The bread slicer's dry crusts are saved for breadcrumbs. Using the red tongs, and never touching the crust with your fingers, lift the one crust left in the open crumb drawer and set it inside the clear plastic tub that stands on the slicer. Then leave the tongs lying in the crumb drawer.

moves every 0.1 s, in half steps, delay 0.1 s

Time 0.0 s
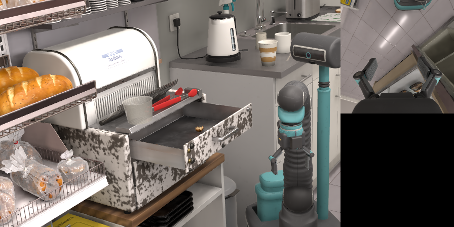C519 R580687642500600500599500516096e604662729

hold
R500494500
R500482500e500482500
R500466500e500464500
R500452500e500456500
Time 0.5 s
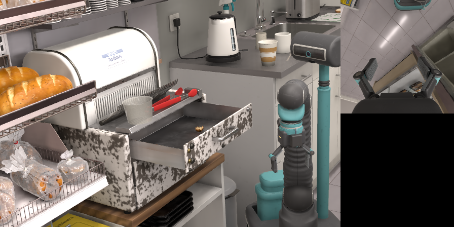C519 R580683642500600500599500516096e604658729

R500448500e498458496
R500452500e499458498
R500458500e500458500
R500460500e500458500
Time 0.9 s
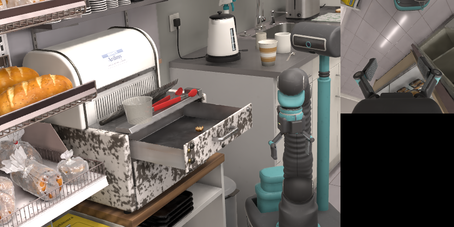C519 R580673642500600500599500516096e604651728

R500464500e501458502
R500476500e501462506
hold
hold
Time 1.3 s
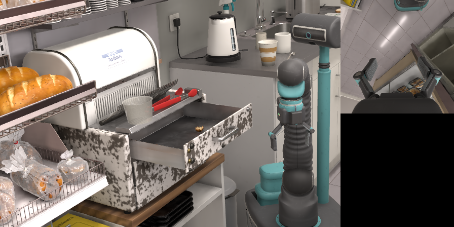C519 R580667642500600500599500516096e604642729

hold
hold
hold
R494498505498506496460
R487494513498516492460
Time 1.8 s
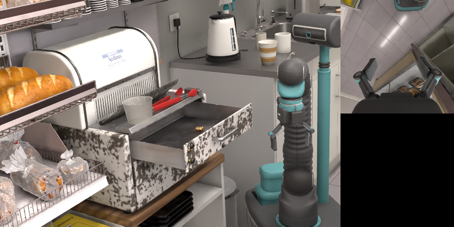C519 R580667642500600500599500516096e604642729

R475490526496530488460
R466486535494540483500
R454482547491550478460
R448480553492558475460
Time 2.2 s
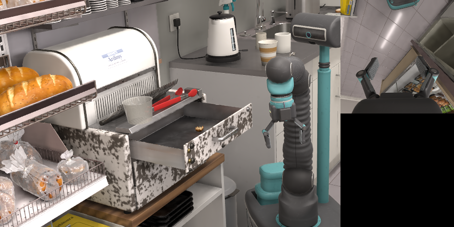C519 R574665648510599495599489492074e603642735

R446480554491562473500
R445480552491564473500
R446478554491564473500
R446478554491562473500
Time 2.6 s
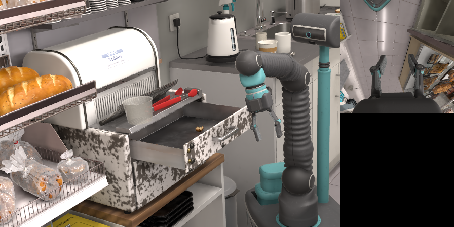C519 R563661659524595480581469451044e605641742

R445480552491562473500
R444480553491562473500
R444480553491562473500
R444480553491562473500
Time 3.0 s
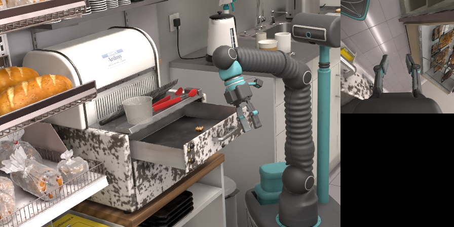C519 R551656671529587460543451424043e608641745

R444480554491562473500
R444480554491562473500
R444482553491562473500
R442484554491562473500
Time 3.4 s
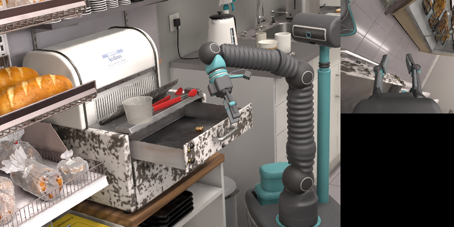C519 R539652682523578442495441419043e611641746

R443482555491562473500
R443484555491562473500
R443484555491562473500
R441486556491564473500
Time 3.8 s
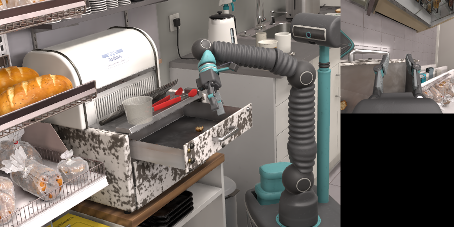C519 R527648694508570429449442437043e612641746

R442486558489564474500
R442486558489562474500
R440486559489562474500
R440486559488562472500
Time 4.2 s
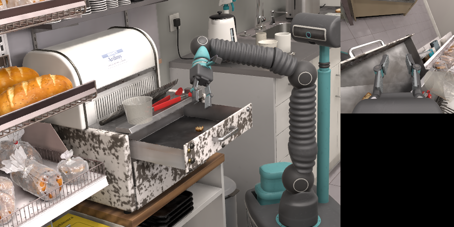C519 R514645707487564424416452473043e612641745

R440486559488562472500
R440488559489562474500
R442488558488564475500
R444490557488562475500
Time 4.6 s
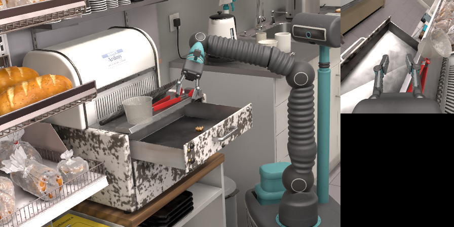C519 R502642720466562429406470518043e610641745

R448492553489554479500
R455492545493546481500
R470494530494532487500
R482496518496520493500
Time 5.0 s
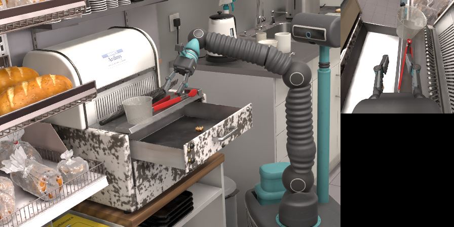C519 R492640731452564440417487554043e606641746

R491498509498510496500
hold
hold
hold
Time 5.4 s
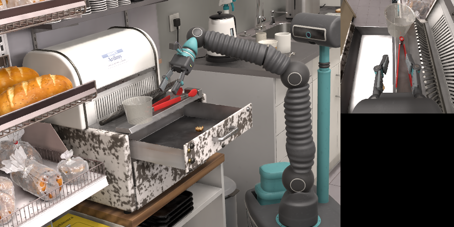C519 R490640732449564442420490559043e606641746

R494508496504500503500
R484516495505500506500
R474528493507498510500
R470536495508498512500
R475538499507500510500
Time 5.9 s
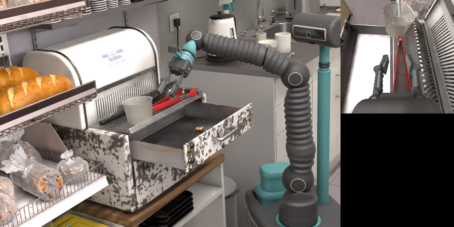C519 R486644731447564444420483558043e606641746

R485534501
R494530501499498498500
R500524500494496492500
R504514500489496483500
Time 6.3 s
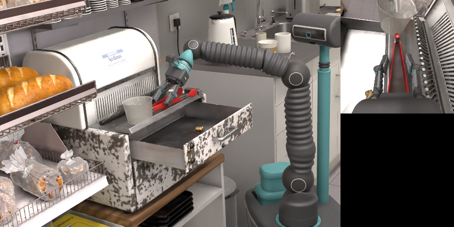C519 R483651731446563445420481557043e605641746

R508506498485496479500
R510504497488494479500
R508502498491496487500
R504500498495498494500
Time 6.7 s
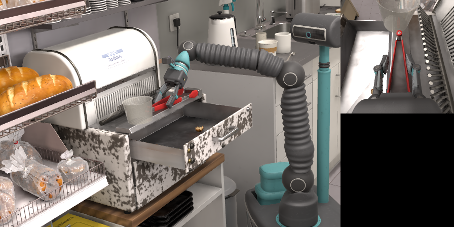C519 R485653731456565437417497555044e601641747

hold
hold
R502500499499500498486
hold
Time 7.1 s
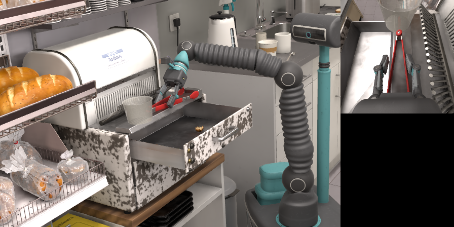C519 R485653731458564436416499555043e600641747

hold
hold
hold
hold
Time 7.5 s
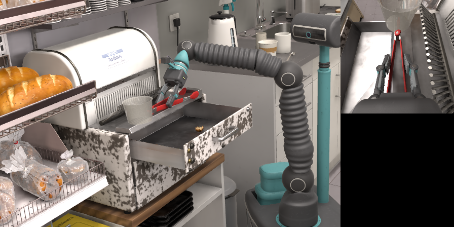C519 R485652731458564436416500555033e600641747

hold
R498502501500500500495
hold
hold
hold
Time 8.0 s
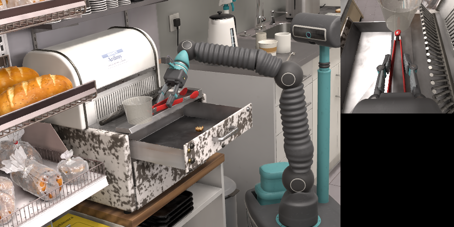C519 R485652731458564436417500555032e600641747

hold
R499502498
R501500497502498499500
R503500496504498498500
R503498496504500498496
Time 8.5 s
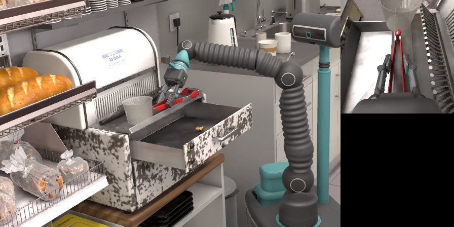C519 R486652731459566437416500555030e600641747

R503498496502500499509
R502498499500500500490
hold
R500500500501500502510
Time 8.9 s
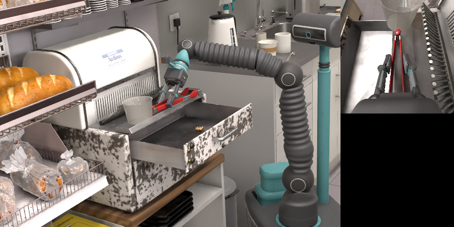C519 R486652730459566437416500555030e600641747

R500500500501500502497
hold
R500502500498498501506
hold
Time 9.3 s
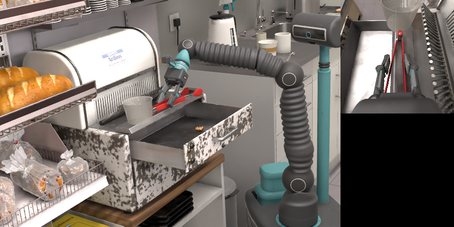C519 R486652730458566437416499555039e601641747

hold
R499502498501500497500
R499502498501500497497
hold
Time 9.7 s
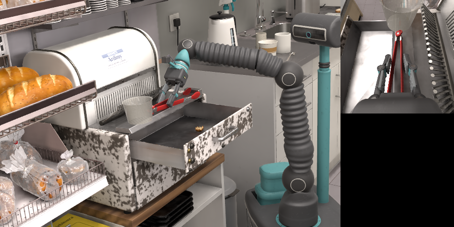C519 R486652730459566438416500555031e600641747

R500500500
R500500500500500500507
hold
R500500500500500500490
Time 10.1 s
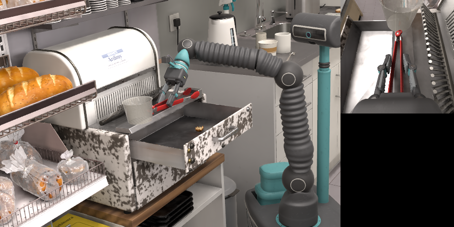C519 R486652730459566438416499555030e600641747

hold
R500500500500500500509
R500500500502500504500
R502502499504502507490
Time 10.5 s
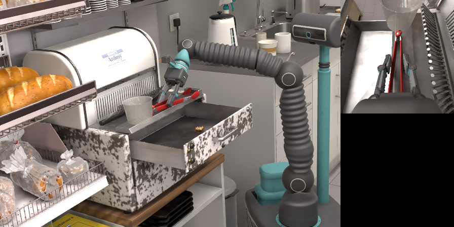C519 R486652730458566438417499555027e601641747

R500504500509504513504
R500506500512506519500
R500504500512508521497
R502502499512508521500
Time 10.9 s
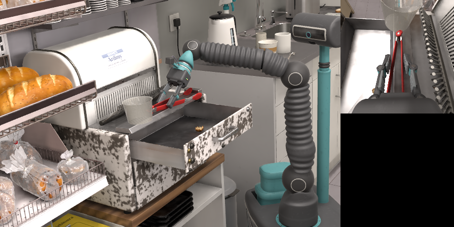C519 R486652730447565445420485559033e608641745

R502502499511506517500
R502502499509504513500
hold
hold
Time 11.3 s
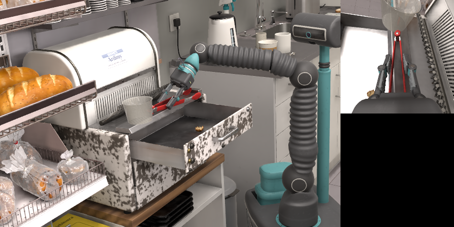C519 R486653730439563451424473560029e614641744

R498502501500500500500
hold
hold
R500500500
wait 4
R504494498499498498500
R507488496496494496500
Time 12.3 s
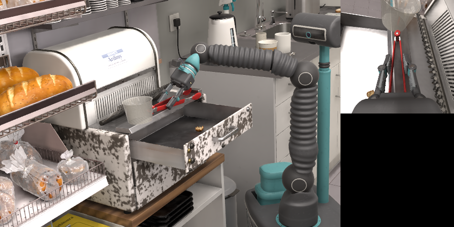C519 R487653730440563451424474560029e614641744

R513474496494490492500
R518464496492488488500
R521450501487490484500
R519440506484492481500
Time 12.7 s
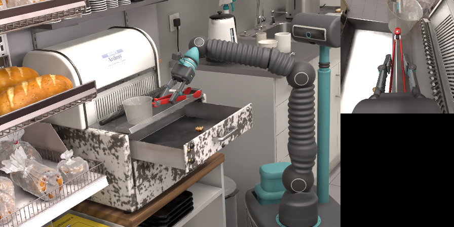C519 R490645729449564443418484556029e609641745

R513434513485494483500
R511430521488496486500
R512428528490500489500
R513430531493500495500
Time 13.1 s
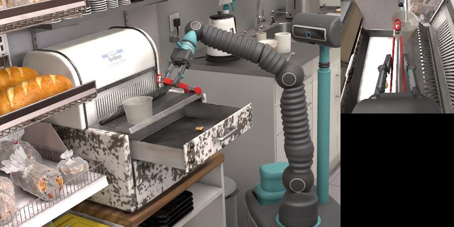C519 R493632733457564436416497554029e601641747

R516436532493502499500
R517442534
R519450533496502502500
R516458532496502502500
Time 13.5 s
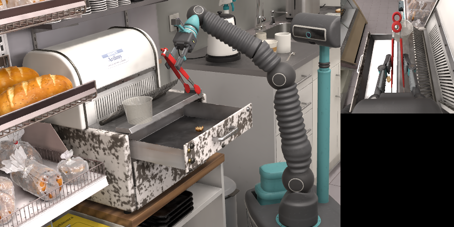C519 R497618741456561434417500556029e593642751

R517466530497502504500
R516474528497502504500
R516478523496502502500
R517480521496504502500
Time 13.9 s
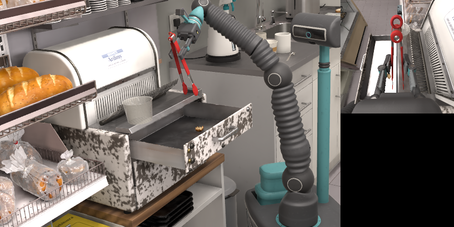C519 R500612747454559434418500557029e591643753

R521480510
R525480496496502502500
R528488479496502502500
R533496468497504504500
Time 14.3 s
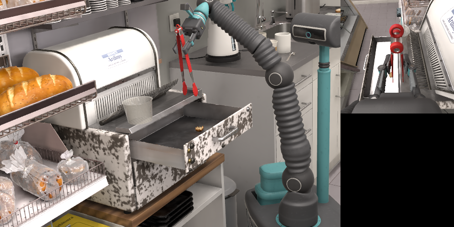C519 R505608746452556433419500559029e595642752

R531514464496504504500
R529534468495504503500
R522554473495502503500
R517564480497502504500
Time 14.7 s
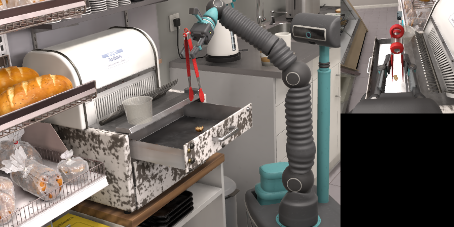C519 R511615739448552432420500561029e611641744

R510564488497504504500
R510556493
R507540496498502501500
R504526498
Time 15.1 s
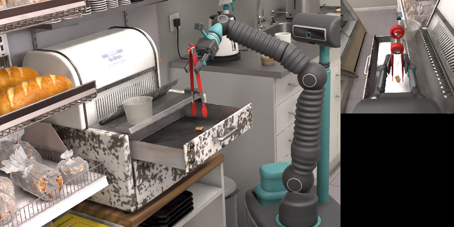C519 R513627737446550432422500562029e622642739

hold
R500504500
hold
hold
R501500497500494500500
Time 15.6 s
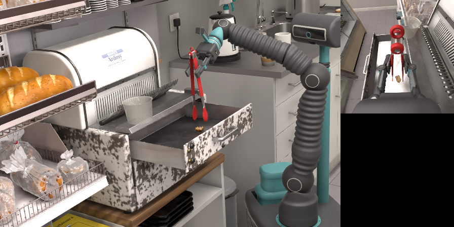C519 R513628737446550432422500562029e622642738

R500502496500488500500
R500506496500480500500
R501508493501470502500
R500510491501466502500
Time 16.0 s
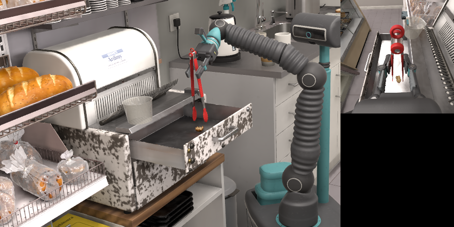C519 R513630736456550425414499550029e618641741

R503512492500468500500
R504516494500474500500
R503520496500482500500
R502524499500490500500
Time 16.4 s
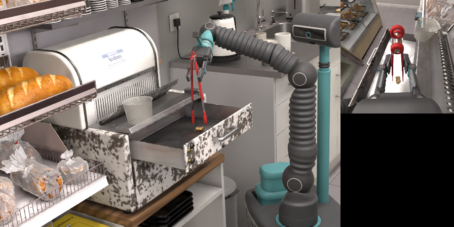C519 R514632734470550419406498534029e612641743

R500526500
R500520500
R500514500
hold
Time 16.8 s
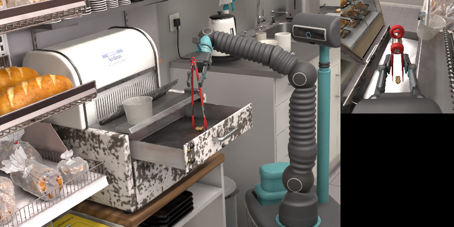C519 R514637734472550418405499532029e612641743

hold
R500500500500500500490
hold
hold
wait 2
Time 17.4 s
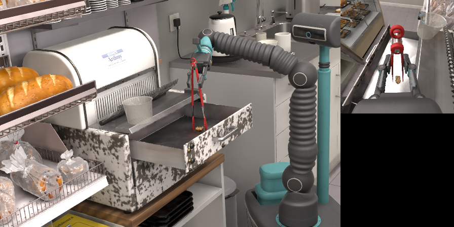C519 R514638734472550418405498532023e613641743

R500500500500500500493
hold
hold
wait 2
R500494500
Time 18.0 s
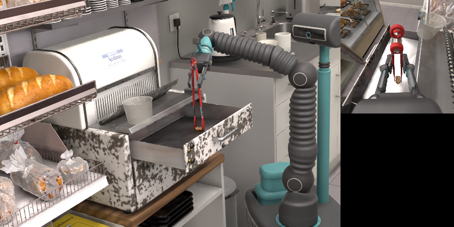C519 R514638734472550418405498532022e613641743

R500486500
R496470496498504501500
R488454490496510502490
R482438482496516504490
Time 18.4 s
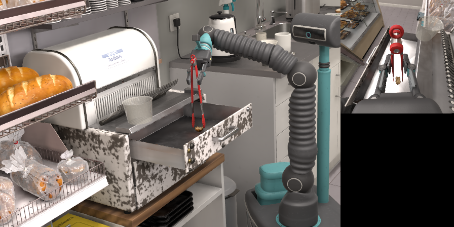C519 R513632733469549418406498535026e612641744

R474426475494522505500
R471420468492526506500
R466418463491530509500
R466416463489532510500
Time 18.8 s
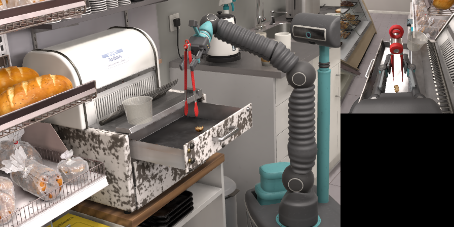C519 R507618728455545422413497549026e611641744

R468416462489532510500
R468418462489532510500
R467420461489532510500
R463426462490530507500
